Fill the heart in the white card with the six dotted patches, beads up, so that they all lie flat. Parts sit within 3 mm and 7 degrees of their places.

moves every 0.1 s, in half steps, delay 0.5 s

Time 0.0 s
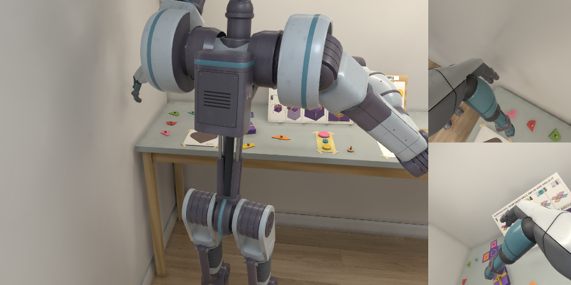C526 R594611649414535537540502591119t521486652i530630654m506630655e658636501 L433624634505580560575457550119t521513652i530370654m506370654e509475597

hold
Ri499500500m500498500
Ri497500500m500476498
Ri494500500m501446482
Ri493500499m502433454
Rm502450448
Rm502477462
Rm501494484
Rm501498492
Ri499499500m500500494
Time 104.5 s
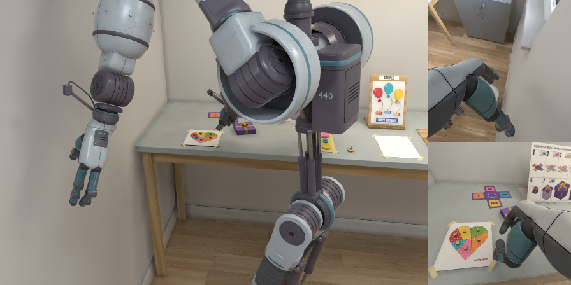C526 R510673632462591519552503586006t525540633i527578635m509554593e621628638 L413624456443580522473457586119t521514652i530370654m506370654e470475519

hold
hold
hold
hold
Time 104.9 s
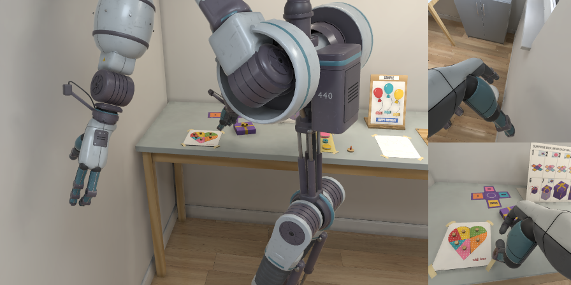C526 R510672632463591519552503586006t525540633i527578635m509554593e622627638 L413624456443580521473457586119t521514652i530370654m506370654e470475519

hold
hold
hold
hold
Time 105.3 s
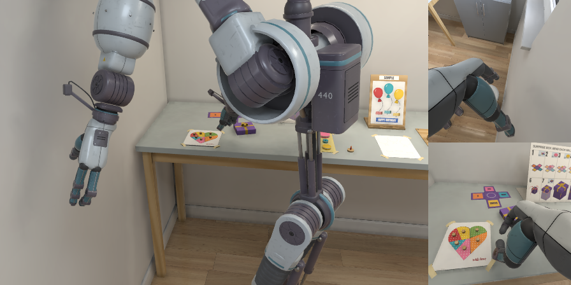C526 R510672632463591519552503586006t525540633i527578635m509554593e622627638 L413624456443580521473457586119t521514652i530370654m506370654e470475519

done
